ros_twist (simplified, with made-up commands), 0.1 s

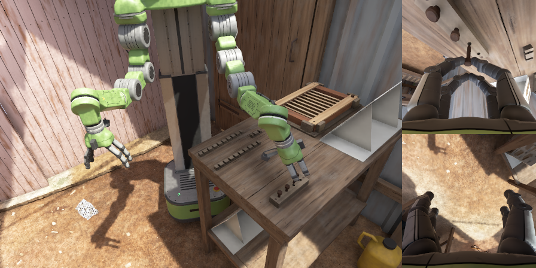R 543 -321 121, 0 0 -100, 15 99 0, 126, tips 18 -74 147, 18 74 147, -18 74 147, -18 -74 147. L 693 348 91, 8 44 -89, -99 17 0, 8, tips 18 10 146, 18 -14 146, -18 -5 146, -18 5 146. Base. Camera 1262 -18 722, -81 5 -59, 12 99 -7

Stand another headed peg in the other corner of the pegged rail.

right_twist: {linear: {x: 0.000, y: 0.000, z: 0.000}, angular: {x: 0.00, y: 0.00, z: 0.00}}
right_gripper: {position: 0.126}
right_thumb: {thumb_x: 0.000, thumb_y: 0.000, thumb_z: 0.000}
right_index: {index_x: 0.000, index_y: 0.000, index_z: 0.000}
right_middle: {middle_x: 0.000, middle_y: 0.000, middle_z: 0.000}
right_ring: {ring_x: 0.000, ring_y: 0.000, ring_z: 0.000}
left_twist: {linear: {x: -0.057, y: 0.030, z: 0.113}, angular: {x: 0.00, y: 0.00, z: 0.00}}
left_gripper: {position: 0.000}
left_thumb: {thumb_x: 0.000, thumb_y: 0.000, thumb_z: 0.000}
left_index: {index_x: 0.000, index_y: 0.000, index_z: 0.000}
left_middle: {middle_x: 0.000, middle_y: 0.000, middle_z: 0.000}
left_ring: {ring_x: 0.000, ring_y: 0.000, ring_z: 0.000}
cmd_vel: {linear: {x: 0.000, y: 0.000}, angular: {z: 0.00}}
